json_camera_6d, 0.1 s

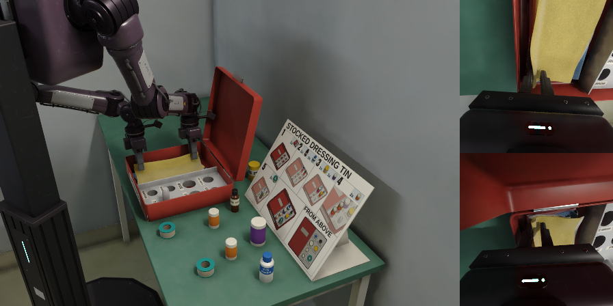R -139 8 1623, 6 92 38, 40 32 -86, 16. L -327 47 1555, 6 92 38, 39 33 -86, 16. Base. Camera 868, 0 -86 -51
{"right": {"position": [-0.139, 0.008, 1.623], "rotation": [0.915, -0.205, 0.347, 0.398, 0.322, -0.859], "gripper": 0.016}, "left": {"position": [-0.327, 0.047, 1.555], "rotation": [0.920, -0.202, 0.337, 0.388, 0.328, -0.862], "gripper": 0.016}, "base": [0.000, 0.000, 0.000]}

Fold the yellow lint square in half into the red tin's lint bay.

{"right": {"position": [-0.140, 0.007, 1.622], "rotation": [0.915, -0.206, 0.347, 0.398, 0.322, -0.859], "gripper": 0.016}, "left": {"position": [-0.328, 0.046, 1.554], "rotation": [0.919, -0.202, 0.337, 0.388, 0.328, -0.861], "gripper": 0.016}, "base": [0.000, 0.000, 0.000]}
